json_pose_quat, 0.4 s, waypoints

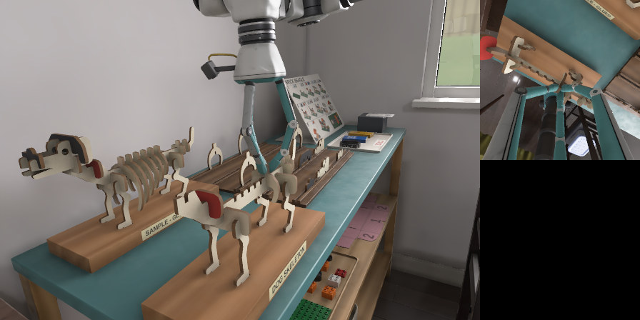R 458 -81 166, -4 4 -100, -49 -87 -1, 2, tips 0 -9 200, 5 4 199, -6 4 200. Base. Camera 471 459 342, 6 -95 -29, -100 -4 -5
{"arm": {"position": [0.458, -0.081, 0.166], "rotation": [0.013, -0.967, 0.252, 0.022], "gripper": 0.002, "thumb": [0.000, -0.009, 0.200], "index": [0.005, 0.004, 0.199], "middle": [-0.006, 0.004, 0.200]}, "base": [0.000, 0.000, 0.000]}

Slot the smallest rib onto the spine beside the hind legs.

{"arm": {"position": [0.458, -0.082, 0.158], "rotation": [0.016, -0.970, 0.243, 0.017], "gripper": 0.000, "thumb": [0.000, 0.003, 0.196], "index": [0.002, -0.003, 0.197], "middle": [-0.003, -0.003, 0.197]}}
